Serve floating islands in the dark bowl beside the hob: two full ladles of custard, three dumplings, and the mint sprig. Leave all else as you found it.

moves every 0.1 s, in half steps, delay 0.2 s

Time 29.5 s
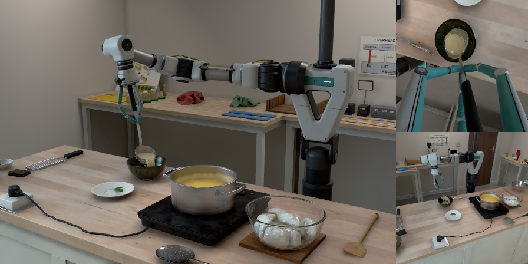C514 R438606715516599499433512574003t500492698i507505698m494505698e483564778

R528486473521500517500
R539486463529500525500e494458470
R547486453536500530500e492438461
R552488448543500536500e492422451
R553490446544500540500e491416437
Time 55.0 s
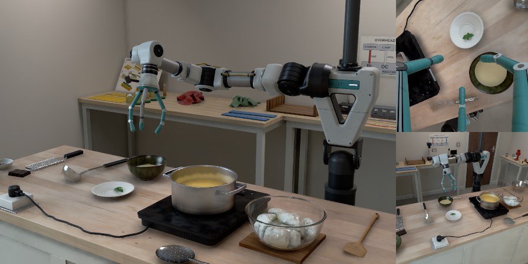C514 R450607683491593464503537593087t500450700i543525700m457525699e508573775

R611492404506484501500
R611492404504484501500
R611492406506486501500
R609492405506486501500e480448444
R609492405506486501500e480440434
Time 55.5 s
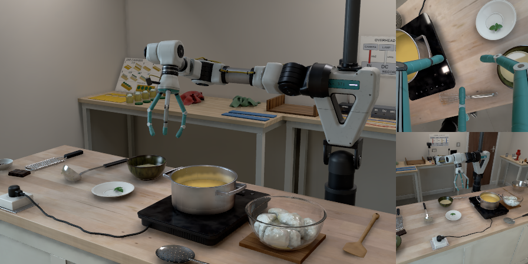C514 R472606664493594467492533594087t500450700i543525700m457525699e504566769

R609492403506484501500e482432433
R611492406503484503500
R611492406503484503500
R611492406505486503500
R609494405506486501500
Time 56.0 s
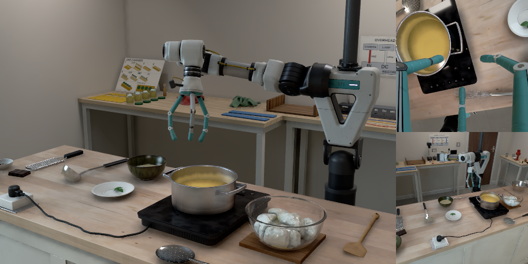C514 R493605645495595470482528594087t500450700i543525700m457525699e500553755

R609492403506486501500e501436392
R609494403506484501500e508436389
R611494404505484503500
R611492404503484503500
R611492404503486503500
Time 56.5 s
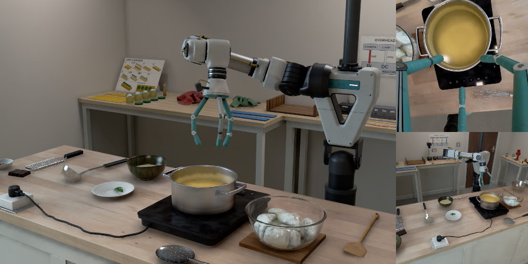C514 R514604626496597474472523593087t500450700i543525700m457525699e499539733

R609492405504486501500
R609494405506486501500e540464376
R611494406506484501500e548466375
R611494404505484503500
R611492406503486503500
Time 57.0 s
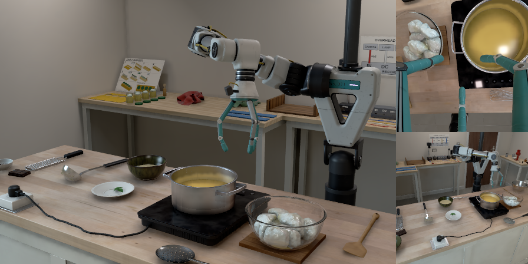C514 R535603606497598478463519591087t500450700i543525700m457525699e505529707

R611494406503486503500
R606492409503486503500
R596494419503486503500
R581494432503490503500e559498419
R557496453502492500500e543498446
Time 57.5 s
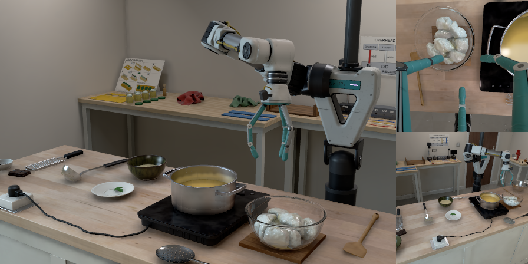C514 R557602588497598482453515587087t500450700i543525700m457525699e518524682

R537496471e527498469
Re511502486
hold
hold
hold
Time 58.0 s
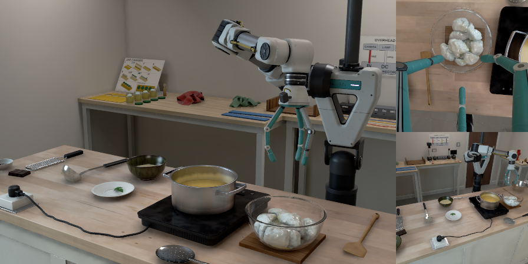C514 R566602580497599483449513585087t500450700i543525700m457525699e527523671

R505502497502502500500t500496500i503502500m497501500
R504510493504504501500
R506530481510510502500
R505548468516516502500m499501500
R508570457524524503500
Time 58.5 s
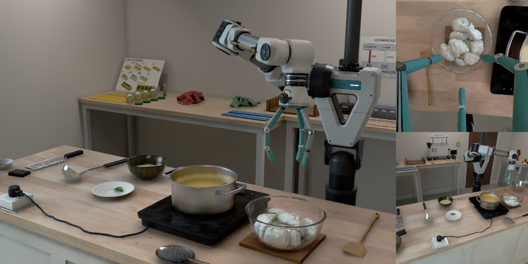C514 R566603579497599484450512586093t500446700i545526700m454526699e527524670

R507584448528530502500
R508592444532532503500
R508594444532532505500
R509592449528530504500
R508588457524526503500
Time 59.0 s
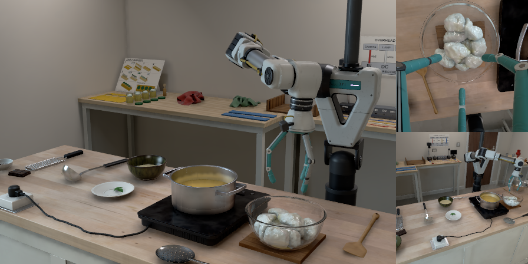C514 R566618571495600503466495594094t500446700i546527700m454527699e538533654

R506580473518520502500
R501572486512512503500
R500566500
R498562508
R499558512500502502500
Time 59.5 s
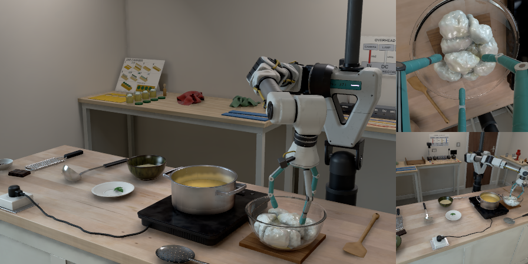C514 R567635565495598519481480596094t500446700i546527700m454527699e554551640

R499550512
R502538509
R503524507
R501512504
Ri501500499
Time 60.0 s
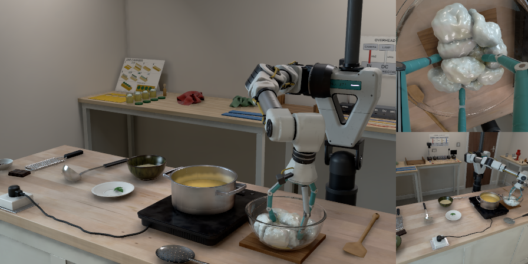C514 R566645566494598519482480596094t500446700i546526700m454527699e553557639

Rt500501499
Ri502501500m498500500
hold
hold
Rt500505500i496498500m503498500
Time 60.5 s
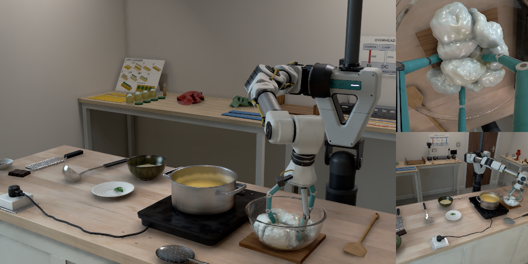C514 R566646567494598519482480596094t500446699i546527699m455526699e553558639

Rt500510501i491495500m508495500
Rt500513501i489494500m510494500
Rt500512500i490494500m510494500
Rt500512500i490494500m510494500
Rt500512500i490494500m511494500
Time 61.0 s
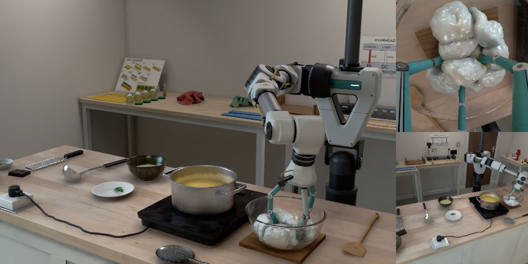C514 R566646567494598519482480596075t500457700i538523699m462522700e553558639

Rt500511500i490494500m509495500
Rt500506500i496497500m505497500
Rt500504500i496497500
Ri496497500m502499500
hold
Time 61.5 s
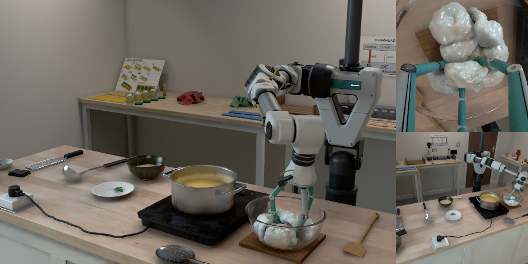C514 R566646567494598519482480596051t500469700i530518700m474515700e552558639

Ri495496500
Rt500504499i498498499m503499499
Ri498498499
hold
Rm502499500
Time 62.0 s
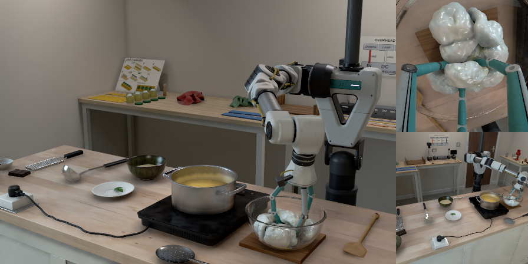C514 R566646567494598519482480596048t500471700i528517700m475514700e552558639

hold
hold
hold
hold
hold
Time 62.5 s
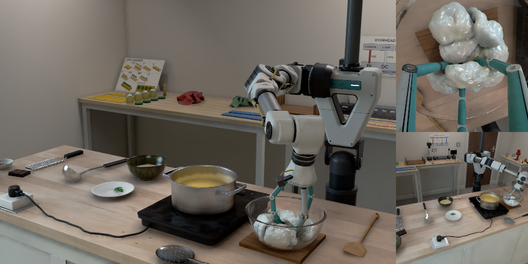C514 R566646567494598519482480596046t500472699i528517700m476514699e552558639

R502500502
hold
hold
R502498500
R504494501
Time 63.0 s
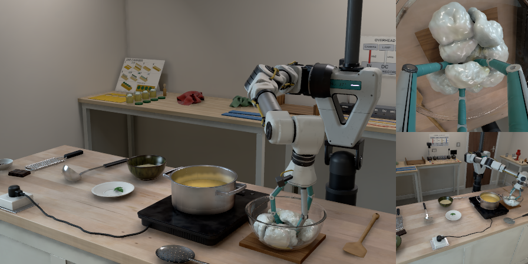C514 R566646567494598519482480596046t500473699i528517699m476514699e552558639

R504486501
R504476501
R502466498
R502458498498500500500
R502448502t500501500i499499500m501499500
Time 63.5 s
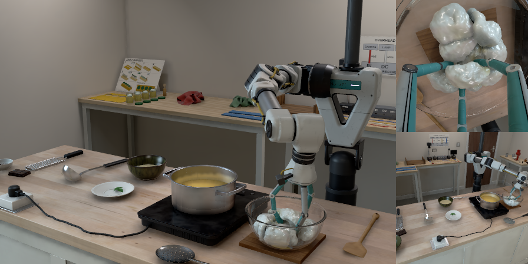C514 R566645567494598519482480596044t500473699i527516699m477513699e552557639

R498438508496500499500
R495424513492500498500e472446523
R490414516491500496500t500501500e464436533
R489406520489500495500e459434538
R489406520489500495500
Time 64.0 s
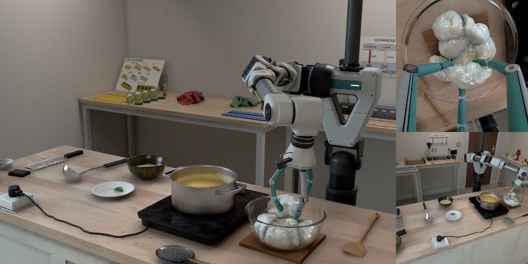C514 R565634567495599516482483597042t500474699i526515699m478513699e550550642

R492414519489500495500
R494426517
R497446512494500499500
R498464508
hold
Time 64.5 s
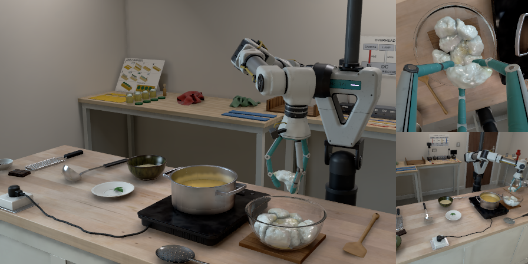C514 R563617570498600509481491598041t500475699i526515699m478513699e542538650

hold
hold
hold
R499496504
R493494513498500500500
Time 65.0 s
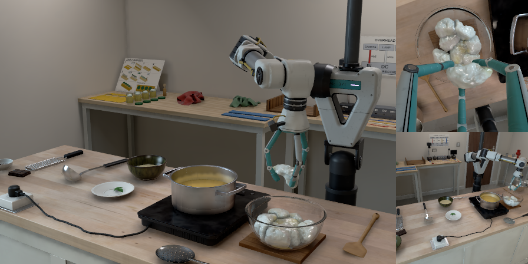C514 R563614571498600508481492598041t500475699i526515699m478513699e541535651

R477488530496500499500
R460480551492500498500
R438474574490500498500
R422472593491502496500
R411474605493502496500e405476616
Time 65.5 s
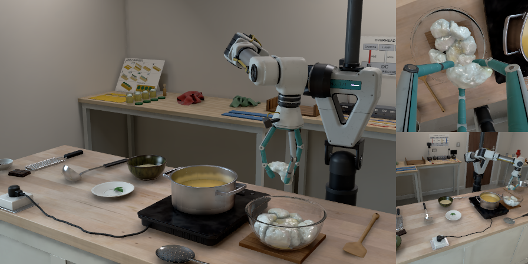C514 R559612575498600506481494598041t500475699i526515699m478513699e536534655

R408478609495504497500
R406484610496504499500
R408490611498506500500
R406494610500506500500
R406498610502506500500
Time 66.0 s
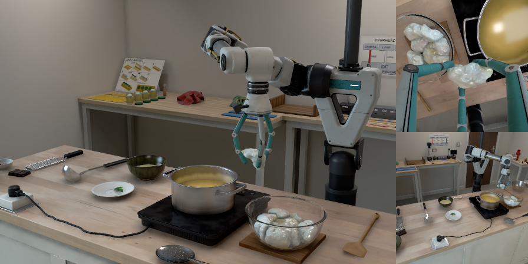C514 R540608595500600500483500599041t500475699i526515699m478513699e518529679

R406496610502506500500e447516617
R406498610502506500500e456516617
R406496610502508500500
R406498610502508500500
R406498610502508500500
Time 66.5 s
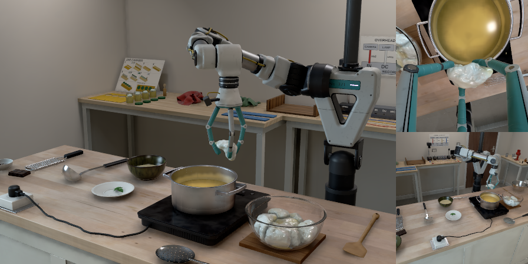C514 R521608617500600499488501599041t500475699i526515699m478513699e506531703

R406498610
R404498610502506500500e483536613
R404498610502506500500
R406498610502508500500
R406498610500508500500
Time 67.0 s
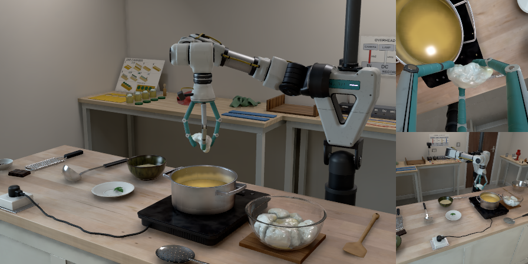C514 R501608639500600500492500600041t500475699i526515699m478513699e500537726

R406502610
R406508608502506502500
R409518607
R409526605502504500500
R412536603
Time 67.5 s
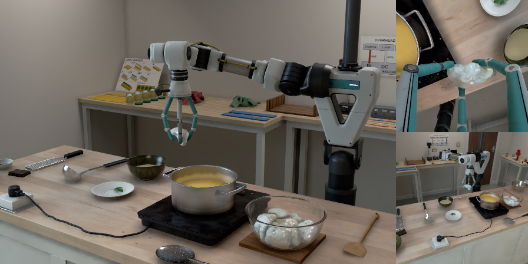C514 R481609661500600499497501600041t500475699i526515699m478513699e499547746

R412544603
R414552602
R414556600
R417558596
R422560591
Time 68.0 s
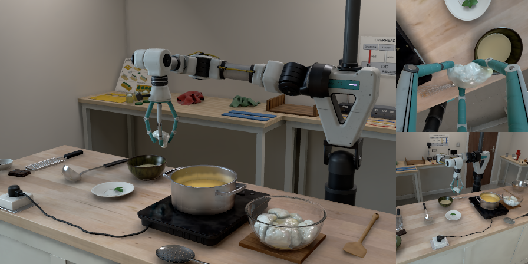C514 R463617681501600500498500600041t500475699i526515699m478513699e501558759

R433562579
R446562566
R463564547
R477566532
R487568520
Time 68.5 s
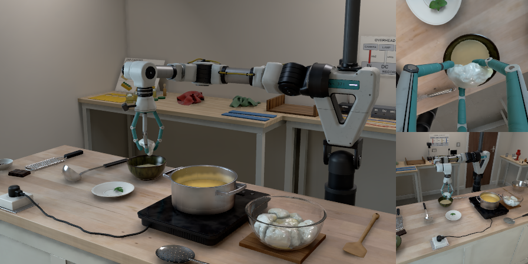C514 R449630697501600500498500600041t500475699i526515699m478513699e503566767

R493566513
R496560509
R496550507
R499534504
R502520502500500502500
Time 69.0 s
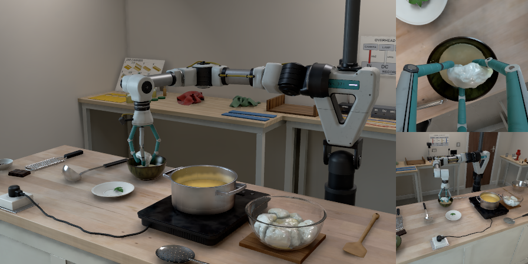C514 R445644701501600500498500600041t500475699i526515699m478513699e504568768

R504508501
hold
hold
hold
hold
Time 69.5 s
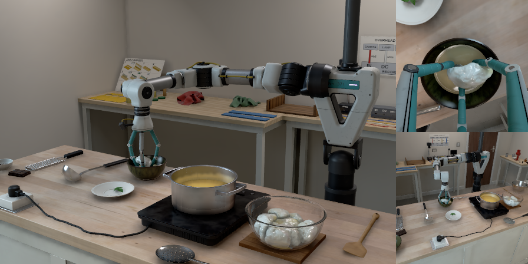C514 R445648701500600500498500600041t500475699i526515699m478513699e504569769

hold
hold
R504494501
hold
hold
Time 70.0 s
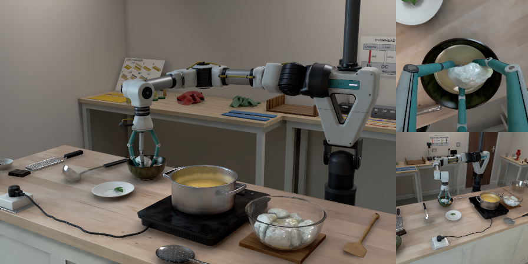C514 R445648701500600500498500600041t500475699i526515699m478513699e504569769

hold
hold
Rt500499500i500501500m499501500
Rt500492500i505503500m493504500
Rt500484500i510506500m487508500
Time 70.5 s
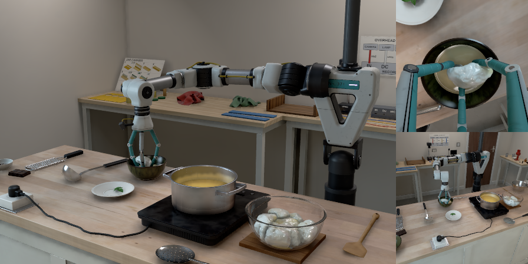C514 R445648701500600500498500600041t500475699i526515699m478513699e504569769

Rt500484500i511506500m487508500
hold
hold
hold
hold
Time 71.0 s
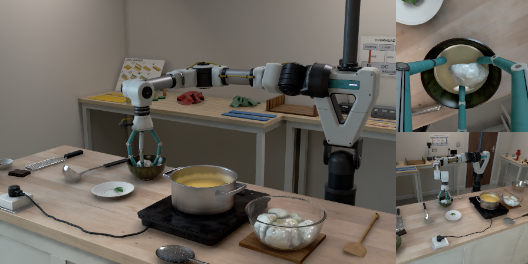C514 R445647701500600500498500600073t500457699i537521699m463521699e504569769

hold
hold
hold
Ri501501501
hold
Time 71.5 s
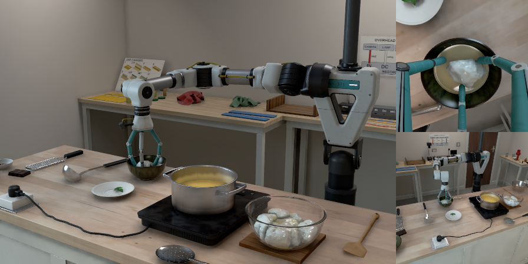C514 R445647701500600500498500600073t500457699i537521699m463522699e504569769

R504496501
R504492501i501501500
R504482501
R504464501i501500500
R504446499i500499499
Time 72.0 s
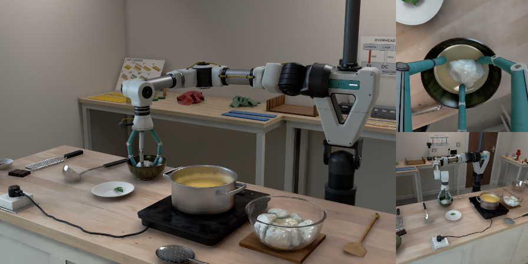C514 R445647701500600500498500600074t500457699i538522700m463522699e504569769

R507428497
R515420489
R529416472
R546416451
R563418430
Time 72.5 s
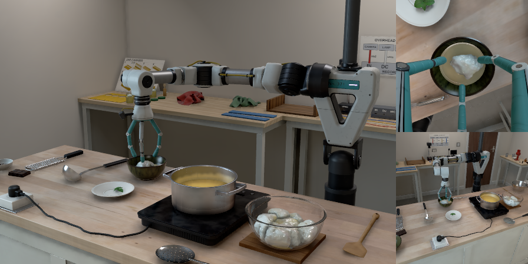C514 R446636700500600500498500600074t500457699i538521699m463522699e504568769

R574418416
R581420409
R584422408
R586426406
R588430407498498500500
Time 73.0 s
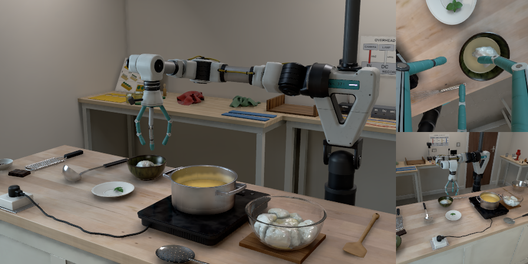C514 R458620686499600500498500600074t500457699i538521699m463522699e502563763

R591438405498496500500
R594448406498494500500t500496500i503502500m496502500e490458444
R599462405496490501500t500493500i506504500m493504500e492458445
R601472404496488501500
R606484402496486501500
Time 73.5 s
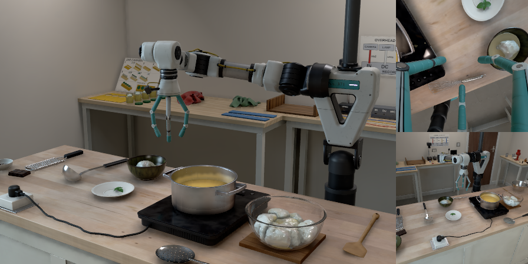C514 R475608667499600500496500600078t500454699i539522699m461523699e499555752

R607488403496484501500
R610492401494484501500
R609492403494482501500e500468426
R609492403494484501500
R609492403493484503500
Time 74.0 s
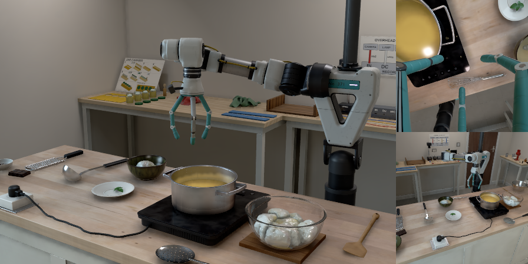C514 R495605647498600497486503599088t500450699i544525699m456525699e498547738

R610492401493484503500
R610492401493482503500
R610492401494482501500e519468406
R609494403494484501500
R609492403494484501500
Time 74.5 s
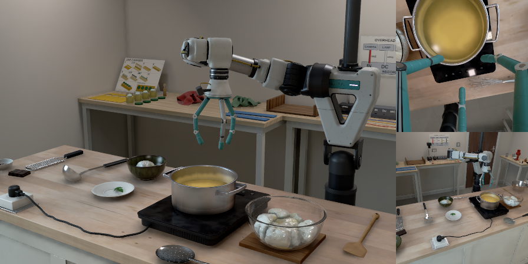C514 R516604627497600493475506597088t500450699i544525699m456525699e499540720

R609492403493484503500
R609492403493484503500
R610492401493484503500
R608492401493484503500e549484398
R609492403493482503500e555486399
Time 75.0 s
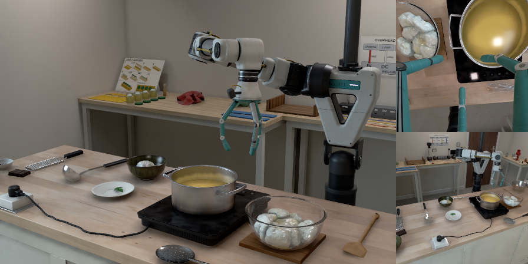C514 R537603607496599489464509593088t500450699i544525699m456525699e505534699

R607494403493482503500e560486403
R604494408494484501500
R592494418494486501500
R576494433494488501500
R553496456
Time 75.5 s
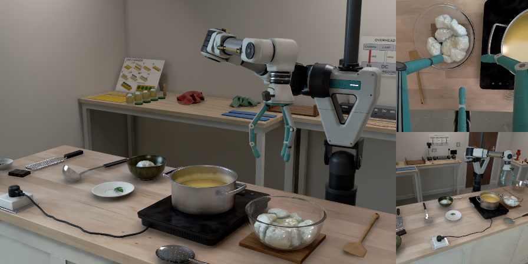C514 R558602587497599485453511588088t500450699i544525699m456525699e517531678

R532496474
hold
hold
hold
hold
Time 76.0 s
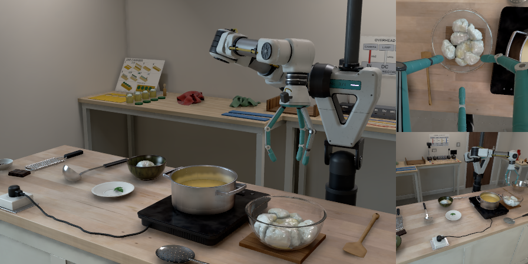C514 R566602579497599483450513585088t500450699i544525699m456525699e524531669

hold
hold
R502498500
hold
hold
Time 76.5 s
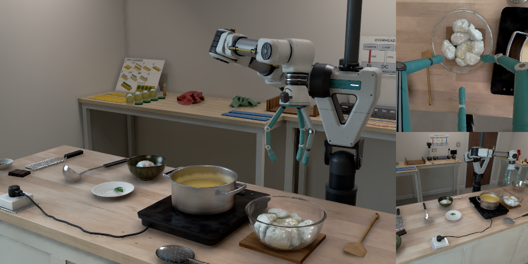C514 R566602579497598483450513585088t500450699i544525699m456525699e524531669

R500504498502498502500t500504500i496498500m503498500
R497512493503496505500t500510500i492495500m508495500
R490530481506490510500t500512500i489494500m510494500
R482548469511484517500t500512500i490494500m510494500
R473570457516476522500t500510500i490494500m510494500
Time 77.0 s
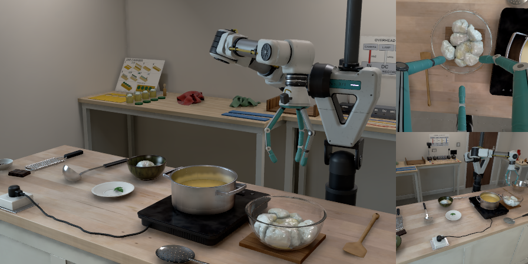C514 R565603578496599484448512585075t500457699i538522699m461522699e524531668

R468582450519472527500t500501500i499499500m502499500
R463590445518470529500t500501500i499500500m501500500
R463592445518470531500t500501500i499500500m501499500
R464592449518472529500t500503500m503498500
R465588453515474526500i499499500m502499500
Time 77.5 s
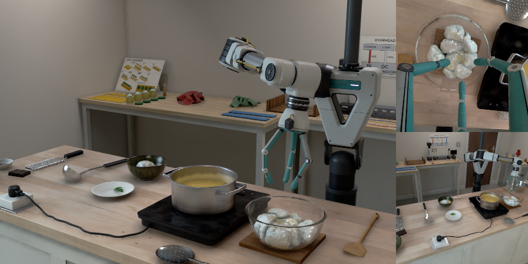C514 R558618570483598493435494575057t500466699i530517699m469518700e532537657

R471580465512480521500t500502500i499499500m502499500
R472572477507486514500i499499500
R478564489502492509500m502499500
R479562495i499499500m501500500
R482556498
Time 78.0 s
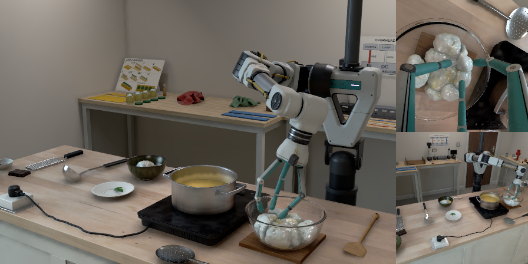C514 R551634562469595499426477563050t500469699i528516699m473516700e543547646

R486550499
R490538500t500499500
R494528501
hold
R496510501i503502501m498500500
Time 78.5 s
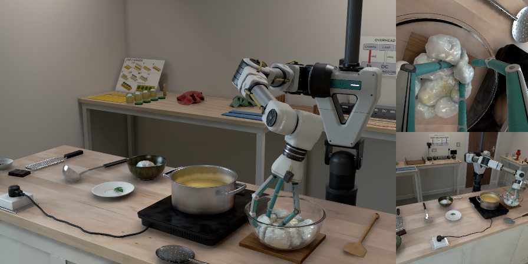C514 R547644562468595498426476563046t500470699i525514699m475515699e542553645

hold
Rt500498501m497500501
Ri505503501m497501501
Ri506504501
Rt500504500i498499501m503498501
